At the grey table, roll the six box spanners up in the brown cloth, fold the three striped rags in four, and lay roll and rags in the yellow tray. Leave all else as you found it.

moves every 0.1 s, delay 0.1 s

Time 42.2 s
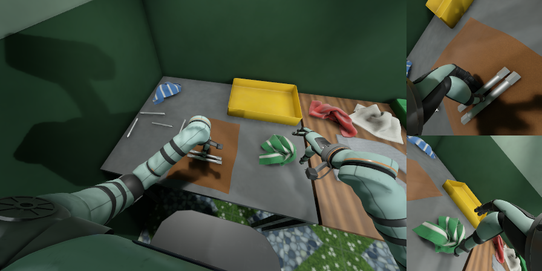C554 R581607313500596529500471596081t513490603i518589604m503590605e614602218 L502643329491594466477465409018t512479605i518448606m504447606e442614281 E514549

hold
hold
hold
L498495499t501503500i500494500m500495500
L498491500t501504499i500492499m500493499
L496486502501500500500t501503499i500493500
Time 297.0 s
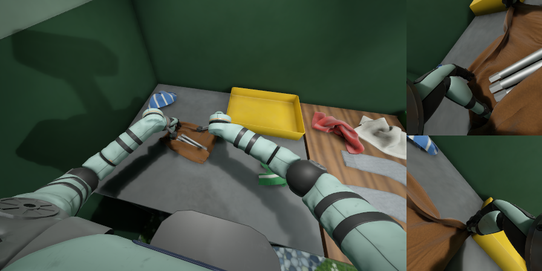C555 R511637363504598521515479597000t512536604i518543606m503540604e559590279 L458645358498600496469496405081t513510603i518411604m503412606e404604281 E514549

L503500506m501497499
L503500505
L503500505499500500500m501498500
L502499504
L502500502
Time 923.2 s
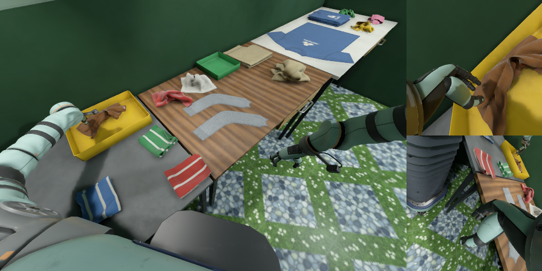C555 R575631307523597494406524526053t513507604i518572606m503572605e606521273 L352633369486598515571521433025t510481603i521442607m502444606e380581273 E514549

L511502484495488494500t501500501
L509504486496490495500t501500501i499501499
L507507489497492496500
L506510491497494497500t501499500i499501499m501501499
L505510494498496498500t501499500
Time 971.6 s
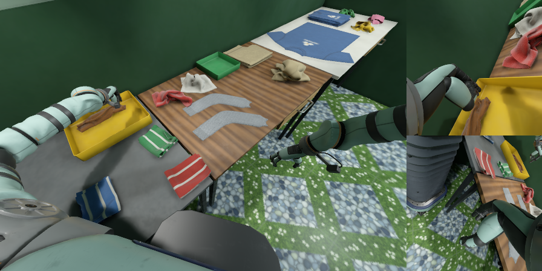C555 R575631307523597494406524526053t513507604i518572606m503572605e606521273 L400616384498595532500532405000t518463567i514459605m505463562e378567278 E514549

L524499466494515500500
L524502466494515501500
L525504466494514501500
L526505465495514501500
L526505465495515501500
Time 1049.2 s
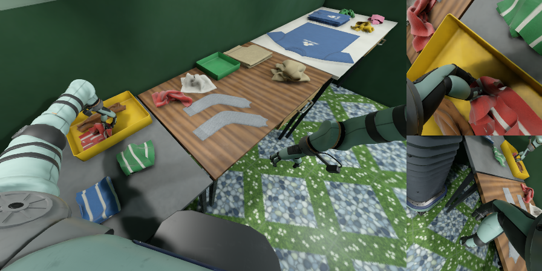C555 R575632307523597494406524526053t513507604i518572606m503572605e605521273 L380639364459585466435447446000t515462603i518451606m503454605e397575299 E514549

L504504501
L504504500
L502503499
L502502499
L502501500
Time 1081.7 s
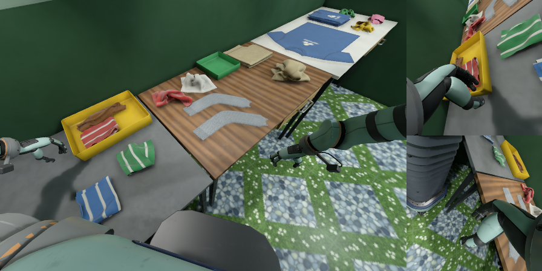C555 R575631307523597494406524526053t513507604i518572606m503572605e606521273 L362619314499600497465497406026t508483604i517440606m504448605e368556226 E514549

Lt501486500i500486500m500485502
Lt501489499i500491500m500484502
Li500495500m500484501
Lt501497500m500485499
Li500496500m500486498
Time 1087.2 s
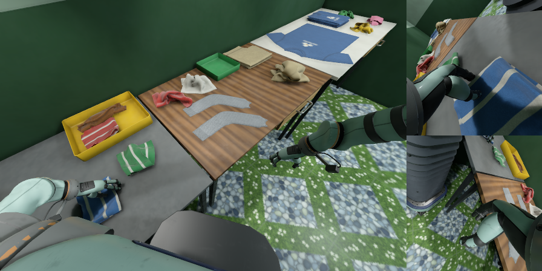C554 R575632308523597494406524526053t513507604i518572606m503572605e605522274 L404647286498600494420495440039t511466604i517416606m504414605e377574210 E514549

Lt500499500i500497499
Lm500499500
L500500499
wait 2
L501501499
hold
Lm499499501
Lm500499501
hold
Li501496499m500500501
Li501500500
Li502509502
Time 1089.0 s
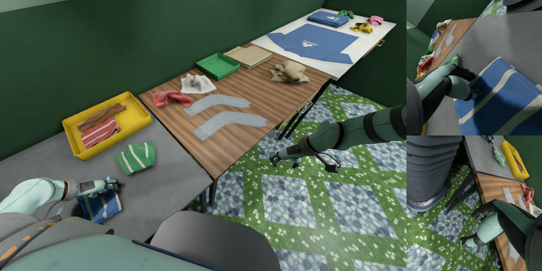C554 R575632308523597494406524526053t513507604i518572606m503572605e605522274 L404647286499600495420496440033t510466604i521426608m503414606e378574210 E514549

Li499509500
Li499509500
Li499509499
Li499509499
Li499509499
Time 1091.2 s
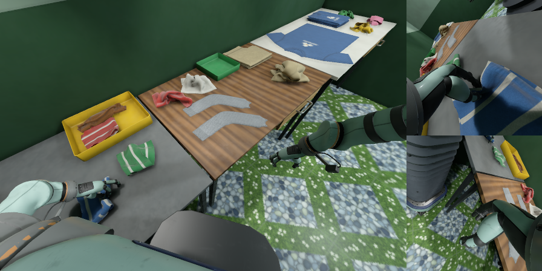C554 R575632308523597494406524526053t513507604i518572606m503572605e605522274 L403647286501600498420500440020t508470605i519460600m503414606e379575208 E514549

hold
Li500507496
Li500507495
Li500505497m500501499
Li498506495m500513500
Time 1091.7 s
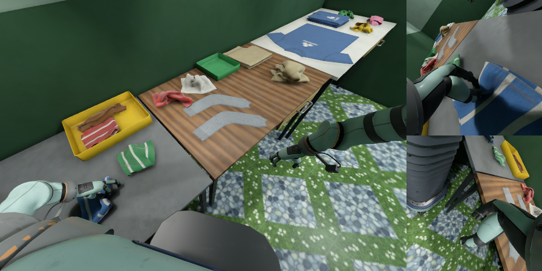C554 R575632308523597494406524526053t513507604i518572606m503572605e605522274 L403647286501600499420500440019t507471605i519463598m503414606e379576208 E514549

Lm500514500
Lm499511501
Lm500511501
Lm500510500
Lm500511499
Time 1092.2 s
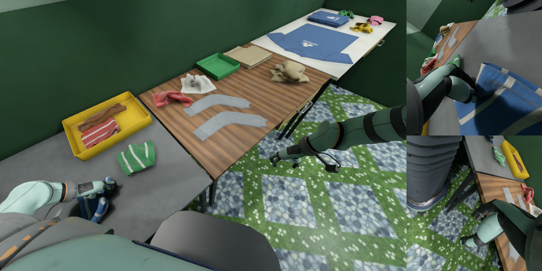C554 R575632308523597494406524526053t513507604i518572606m503572605e605522274 L403647286501600499420500440012t506471605i516462598m503431607e379576208 E514549

Lm500511499
Lm500510499
Lm501510499
Lm501510498
Lm501510497
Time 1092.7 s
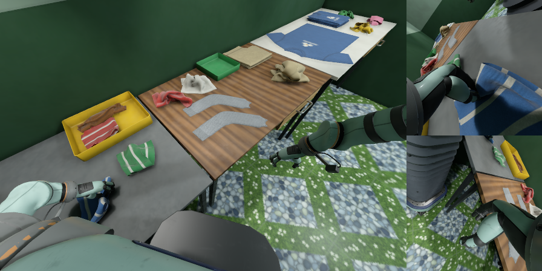C554 R575632308523597494406524526053t513507604i518572606m503572605e605522274 L403647286501600499420500440004t506471605i516462598m503447606e379576208 E514549

Lm500509497
hold
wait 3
Lt507492499i502484508m500499501
Lt507485496i501488507m500502500
Lt508478492i501494504m501505498
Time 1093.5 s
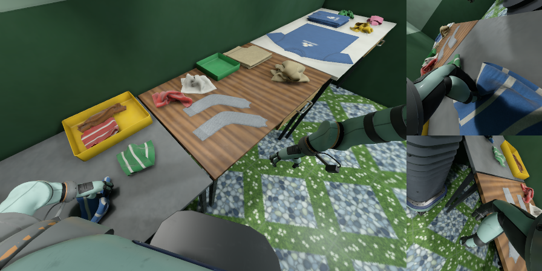C554 R575632308523597494406524526053t513507604i518572606m503572605e605522274 L403647286501600499420500440002t507472605i516461599m503453605e379575208 E514549

Lt505479491i501505498m501507497
Lt504482493
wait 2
L500499499
hold
L501499499
Li499508497
hold
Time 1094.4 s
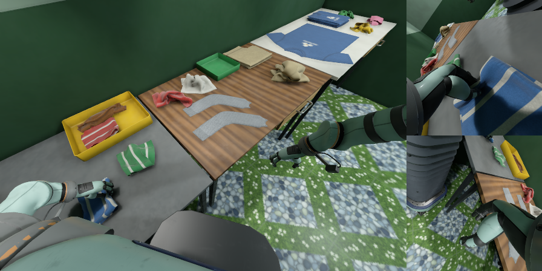C554 R575632308523597494406524526053t513507604i518572606m503572605e605522274 L404647286501600499420500440001t511464604i517451604m504451606e379575208 E514549

hold
L500498499
L500497499500500501500
L500495499499500501500
L501494499499500501500
L501493499499500502500
L500491499498500503500
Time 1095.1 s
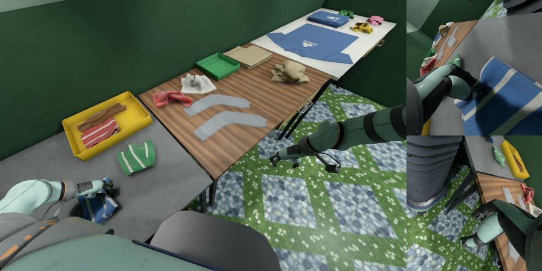C554 R575632308523597494406524526053t513507604i518572606m503572605e605522274 L404645286500600497420498440001t511464604i517451604m504451606e378574208 E514549

L500490499498500503500
L500490499498500503500
L499489499497500503500
L498488498497500504500
L498487498497500504500
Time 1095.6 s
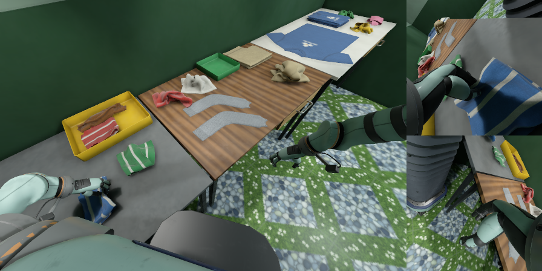C554 R575632308523597494406524526053t513507604i518572606m503572605e605522274 L403640286493600493420490441001t511464604i517451604m504451606e375568210 E514549

L499487498496500504500
L499489499497500504500e496492504
L499490499498500504500e499498501
L500492498498500503500e500501500
L500494498e501503501
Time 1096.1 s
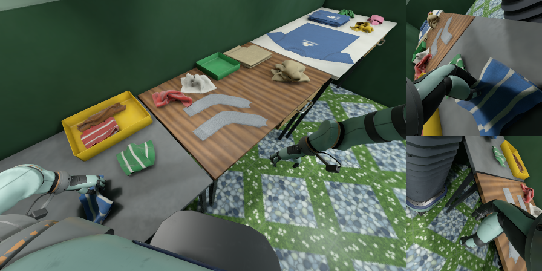C555 R575632308523597494406524526053t513507604i518572606m503572605e605522273 L402634285486598487421481441001t511464604i517451604m504451606e373562212 E514549

Le501502499
L500498499500500500500
hold
hold
hold
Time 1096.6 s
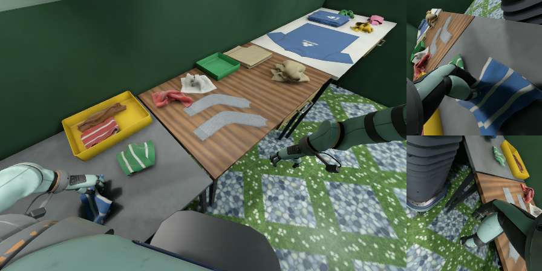C555 R575632308523597494406524526053t513507604i518572606m503572605e605522273 L401633285485598486421480442001t511464604i517451604m504451606e373563212 E514549

hold
L500497499500500501500
L500494499499500501500
L499492499499500501500e499498501
L498490498499500502500e501501499
L497487498498500503500e500499500
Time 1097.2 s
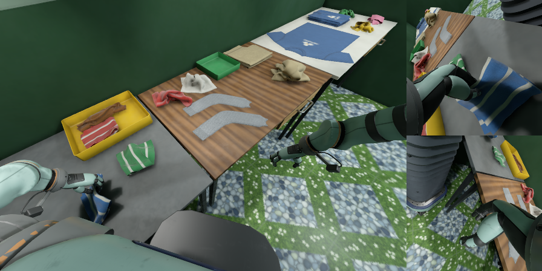C555 R575631307523597494406524526053t513507604i518572606m503572605e605521273 L401631285484598485422478442001t511464604i517451604m504451606e373562212 E514549

L496486499498500503500e498495501
L496486499498500503500e498496502
L496486499498500503500e498498501
L496486500498500502500e499500501
L496486501498500502500e499502503
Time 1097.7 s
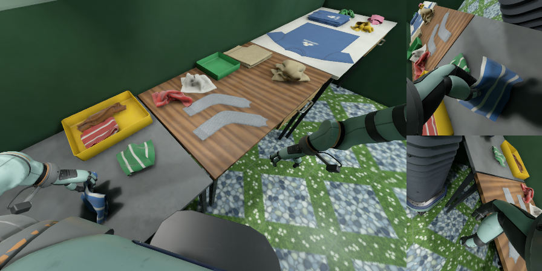C555 R575631307523597494406524526053t513507604i518572606m503572605e605521273 L398623284478596481423471443001t511464604i517451604m504451606e373560212 E514549

L496485503498500503500e499505505
L496484506499500503500e498504507
L496483507499500503500e497502509
L496484507499500503500e496498510
L496485507499500503500e496498510
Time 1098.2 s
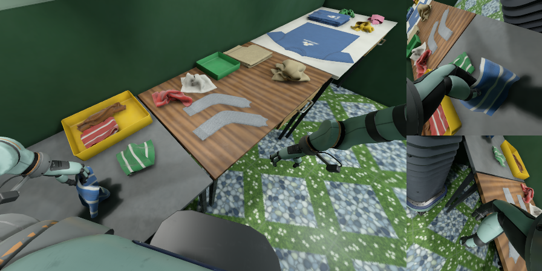C555 R575631307523597494406524526053t513507604i518572606m503572605e605521273 L396615287473594479425466444001t511464604i517451604m504451606e372562215 E514549

L496486506499500502500e498504510
L497489505
L499493503500500501500
L500496500
hold
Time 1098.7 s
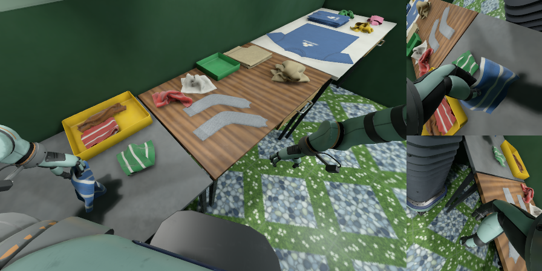C554 R575632308523597494406524526053t513507604i518572606m503572605e605522273 L394611291471593478426463444001t511464604i517451604m504451606e371562219 E514549

hold
hold
hold
hold
hold
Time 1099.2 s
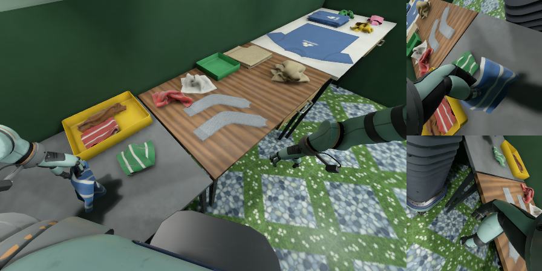C555 R575632308523597494406524526053t513507604i518572606m503572605e605522273 L394611291471593478426463444001t511464604i517451604m504451606e370562219 E514549

hold
hold
hold
hold
hold
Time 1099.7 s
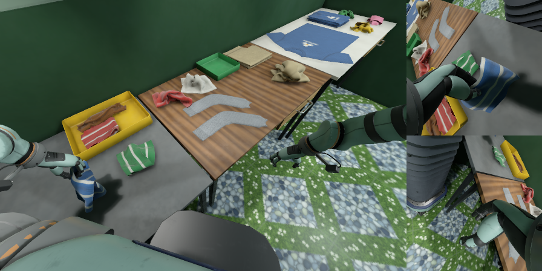C555 R575632308523597494406524526053t513507604i518572606m503572605e605522273 L394611291471593478426463444001t511464604i517451604m504451606e370562219 E514549

hold
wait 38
L502497503
L503494509501500499500
L505491516503499497500
L508488523504499497500
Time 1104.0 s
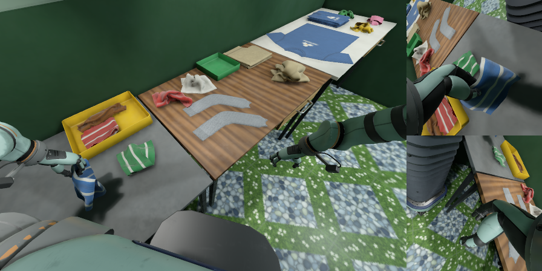C554 R575632308523597494406524526053t513507604i518572606m503572605e605522274 L395610293471593478425464444001t511464604i517451604m504451606e370561221 E514549

L510486527505499496500
L510484530506498495500
L510484531506498495500
L511484531506499496500
L511486531506499496500e499500527
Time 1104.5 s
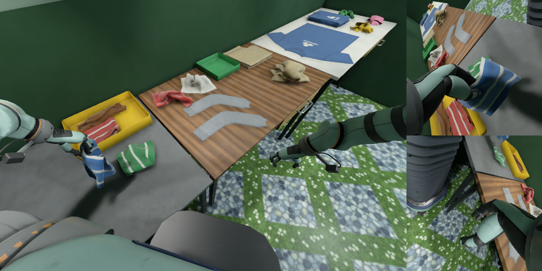C555 R575632308523597494406524526053t513507604i518572606m503572605e605522273 L400603309480597486425475439001t511464604i517451604m504451606e367560234 E514549

L510488532505498496500e500501528
L510490533505499496500e501499529
L510492534506500496500e502497529
L510494534506499497500
L510495534506499497500
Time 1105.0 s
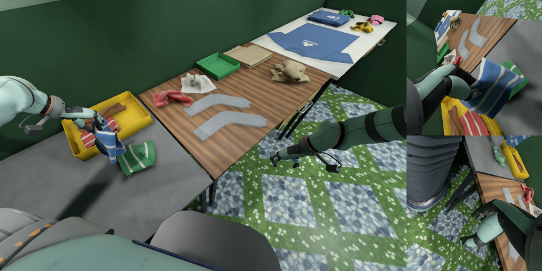C555 R575632307523597494406524526053t513507604i518572606m503572605e605522273 L406598330488599495424488436001t511464604i517451604m504451606e368558253 E514549

L510495534506500497500
L510496534505500497500
L510496534505500497500
L509496534506500497500
L510496534506499497500
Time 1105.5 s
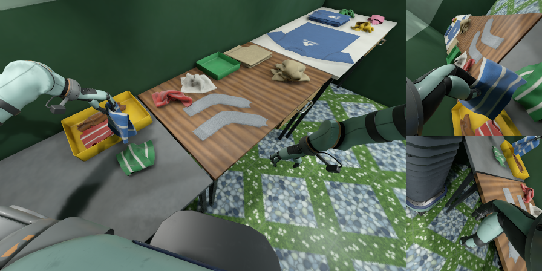C555 R575631307523597494406524526053t513507604i518572606m503572605e605521273 L411596348493600503424497435001t511464604i517451604m504451606e370556265 E514549

L510496534506499497500
L510497533505500497500
L509497533505500497500
L507498533505500498500
L505500532505501498500
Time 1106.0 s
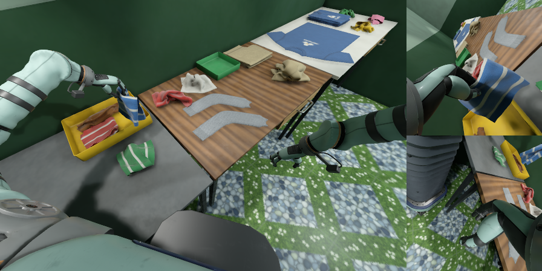C555 R575631307523597494406524526053t513507604i518572606m503572605e605521273 L416594368499599512425507434001t511464604i517451604m504451606e378563280 E514549

L504501530505501499500
L504501530505500499500
L504501530505500499500
L503502530504501499500
L503502530504500499500
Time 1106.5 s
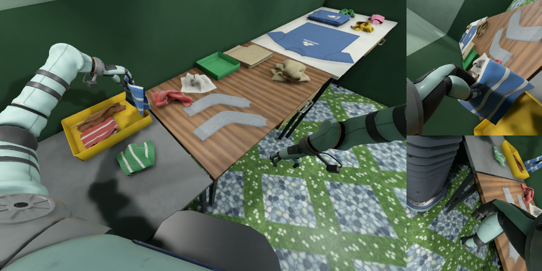C555 R575631307523597494406524526053t513507604i518572606m503572605e605521273 L417595388503598520425516436001t511464604i517451604m504451606e391569296 E514549

L503503528505500500500
L503504524504501500500
L503507518503501499500
L503510510503500499500
L503512504
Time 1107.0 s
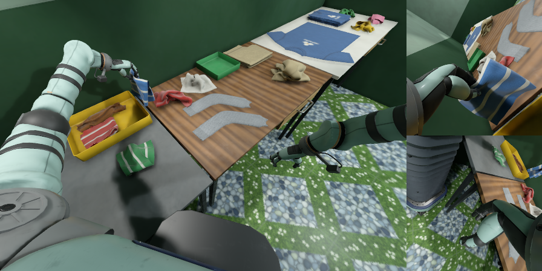C555 R575631307523597494406524526053t513507604i518572606m503572605e605521272 L418598402505596526425521438001t511464604i517451604m504451606e402568305 E514549

L502512501502500499500
L501511499
L502508499
L501504499501500500500
L501501498
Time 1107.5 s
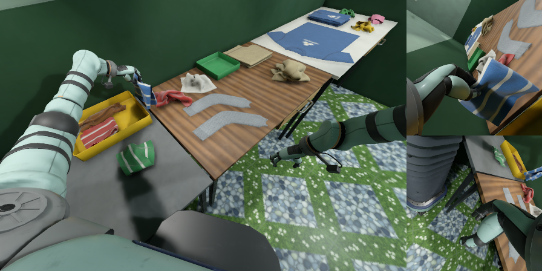C555 R575631307523597494406524526053t513507604i518572606m503572605e605521272 L419605404507596528425524438001t511464604i517451604m504451606e405572306 E514549

L501499498
hold
hold
hold
hold
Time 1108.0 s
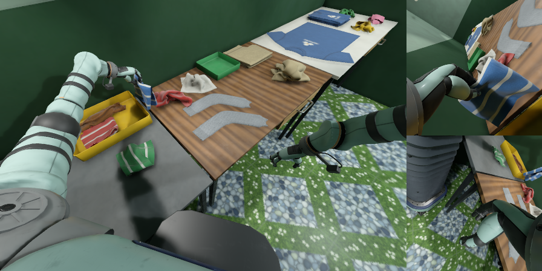C555 R575631307523597494406524526053t513507604i518572606m503572605e605521272 L419606404507595529425524438001t511464604i517451604m504451606e405572306 E514549

L501497498
L502497497
hold
hold
hold
hold
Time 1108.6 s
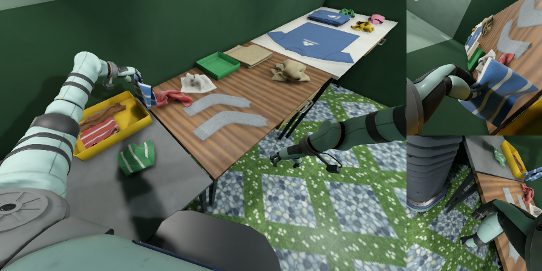C555 R575631307523597494406524526053t513507604i518572606m503572605e605521272 L419606403507595529425524438001t511464604i517451604m504451606e404572306 E514549

hold
hold
hold
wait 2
L500499499
L501501499500500499500
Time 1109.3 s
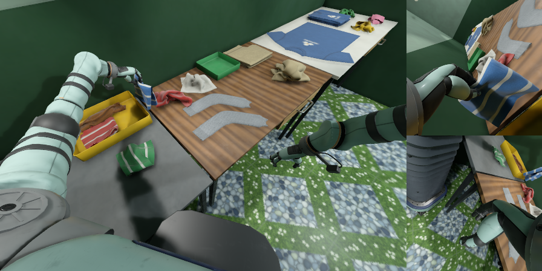C555 R575631307523597494406524526053t513507604i518572606m503572605e605521272 L419606403507595529425524438001t511464604i517451604m504451606e404572306 E514549

L502504499
L502507499500500499500
L501509498501501498500
L501510498
L499509497501500499500
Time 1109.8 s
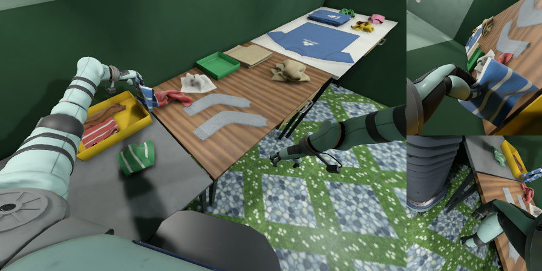C555 R575631307523597494406524526053t513507604i518572606m503572605e605521272 L419611404510595530425527439001t511464604i517451604m504451606e406574306 E514549

L497508495500500498500
L495507493500500498500
L492506491501500499500
L491505490501500499500
L490505490500500498500
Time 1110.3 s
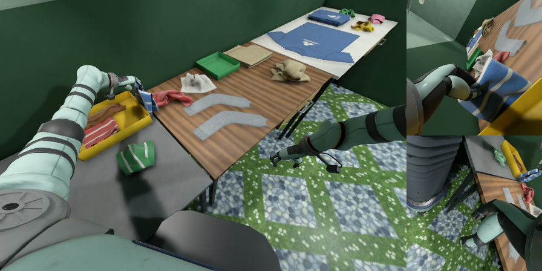C555 R575631307523597494406524526053t513507604i518572606m503572605e605521272 L416616401512594530426529439001t511464604i517451604m504451606e405576305 E514549

L490505490500500498500
L491505490
L491505490501501498500
L491505490
L491506490501500498500
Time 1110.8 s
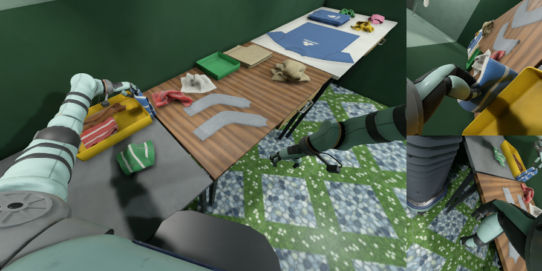C555 R575631307523597494406524526053t513507604i518572606m503572605e605521272 L411620396516594531427532440001t511464604i517451604m504451606e402579301 E514549

L491506490501500497500
L491507490
L491506490500500498500
L491506490501500497500
L492506490
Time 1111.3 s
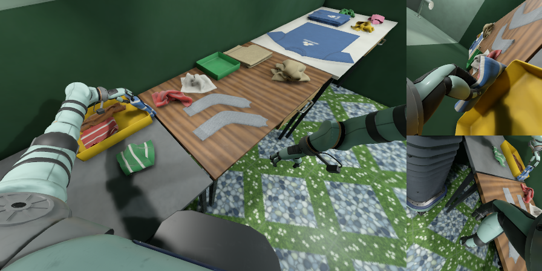C555 R575631307523597494406524526053t513507604i518572606m503572605e605521273 L405624392521593532428536441001t511464604i517451604m504451606e400582298 E514549

L493506491500500498500
L493505491500500498500
L493505491500500498500
L493506491
L494505492500501499500
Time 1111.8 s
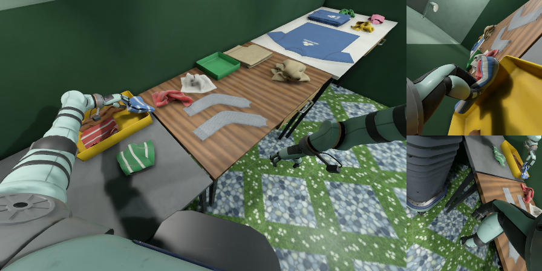C555 R575631307523597494406524526053t513507604i518572606m503572605e605521273 L400629387524591532430540441001t511464604i517451604m504451606e399584296 E514549

L495504493500501498500
L497502495
L498500496
hold
hold
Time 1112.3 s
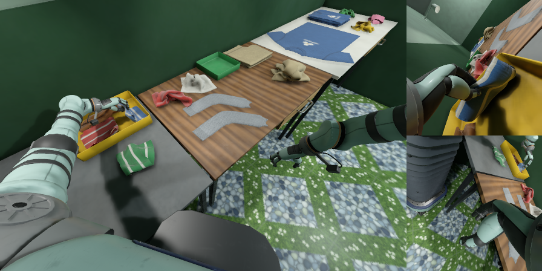C555 R575631307523597494406524526053t513507604i518572606m503572605e605521272 L398631385526591532430541442001t511464604i517451604m504451606e400583297 E514549

L501498498
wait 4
L500498497
L499500497
L499502496499499501500
L498503495498499501500
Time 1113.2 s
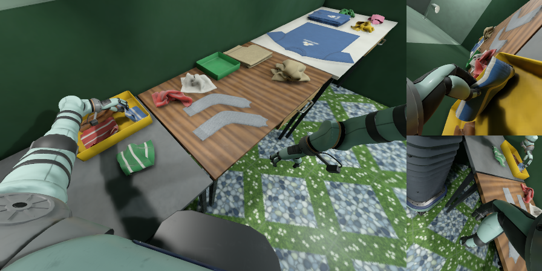C555 R575631307523597494406524526053t513507604i518572606m503572605e605521273 L398632385526591532430541442001t511464604i517451604m504451606e400583297 E514549

L496504493498500501500
L496504493498500501500
L496505493498500502500
L497505494498500502500
L497505494497500503500
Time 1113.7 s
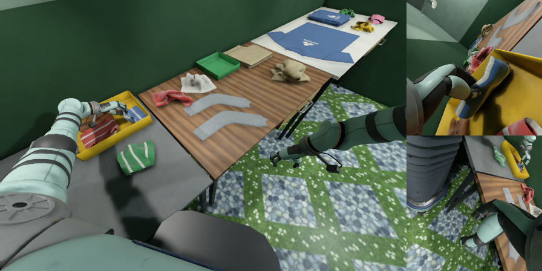C555 R575631307523597494406524526053t513507604i518572606m503572605e605521273 L395635382524593529429537440001t511464604i517451604m504451606e400583297 E514549

L498504495496500504500
L499504495494500505500
L499504496493499507500
L499503497493499508500
L500503496492500508500
